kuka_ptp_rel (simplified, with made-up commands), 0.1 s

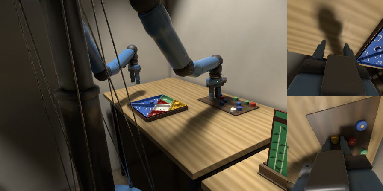R joints 12 31 60 0 -91 -69, 603 -324 29, 0 0 -100, 84 -54 0, 33. L joints 0 19 93 0 -112 -26, 542 219 108, 0 0 -100, -43 -90 0, 60. Torso joints 716. Base. Camera -586 -640 485, 77 55 -33, 55 -83 -9

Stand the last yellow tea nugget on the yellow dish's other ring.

R: PTP_REL {A1 0.00, A2 0.06, A3 -0.13, A4 0.00, A5 0.07, A6 0.00}
R: GRIP(26.0)
